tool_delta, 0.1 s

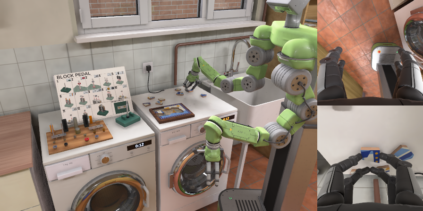R 231 719 1812, -21 92 33, -84 0 -54, 37, tips 18 -25 147, 18 28 147, -18 6 142, -18 -8 142. L 236 792 911, 0 100 0, 5 0 100, 126, tips 18 74 147, 18 -74 147, -18 -74 147, -18 74 147. Base. Camera 1603, 0 43 90, 100 1 0

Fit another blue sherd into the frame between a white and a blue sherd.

R505526476500500502485t500509498i500488497m500503501r500496502 L500500500 B500500500
